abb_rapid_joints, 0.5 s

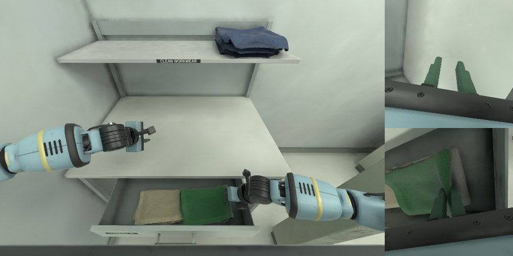R joints 64 49 -93 111 47 -50 74, 372 -161 757, 19 31 -93, 1 -95 -31, 10. L joints 88 51 -90 113 33 -58 -13, 563 202 973, 71 -14 -69, -70 -3 -71, 28. Torso joints 487. Base. Head 0 43. Camera 136 0 1416, 73 0 -68, 0 -100 0
T_ROB_R: MoveAbsJ [64.4,48.7,-92.5,111.0,46.6,-50.0,73.6], vmax, fine, tool0;
T_ROB_R: g_MoveTo 9.9;
T_ROB_L: MoveAbsJ [88.3,50.6,-89.8,113.2,33.0,-58.3,-12.8], vmax, fine, tool0;
T_ROB_L: g_MoveTo 28.1;
Set_torso [487.4];
Set_base [0.0,0.0,0.0];
Set_head [0.0,42.9];

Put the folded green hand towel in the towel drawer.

T_ROB_R: MoveAbsJ [62.8,51.1,-93.0,108.2,48.1,-44.9,69.6], vmax, fine, tool0;
T_ROB_R: g_MoveTo 5.9;
Set_base [0.2,0.0,0.0];
